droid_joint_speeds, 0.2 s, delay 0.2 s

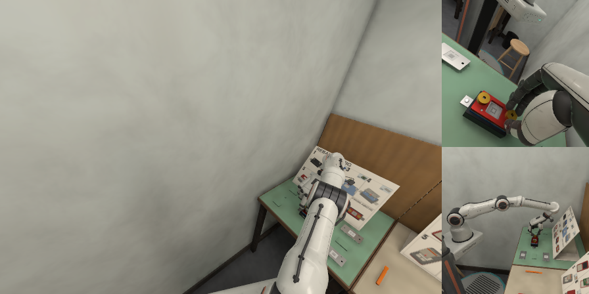R joints 49 73 36 -44 142 143, 475 -442 65, -4 4 -100, -40 92 5, 15, tips 21 48 176, 34 85 178, 9 85 178, -14 60 80, -31 60 72. Torso joints 556. Base. Camera 29 138 840, 82 -14 -56, -17 -99 0

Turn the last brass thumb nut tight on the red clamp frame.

[0.02, -0.05, 0.10, 0.14, -0.14, 0.15, 0.87, 0.005, -0.006, 0.000, 0.000, 0.008, 0.001, 0.000, 0.005, 0.000, 0.000, 0.000, 0.000, 0.000, 0.000, 0.000, 0.000, 0.000, 0.000, 0.00]
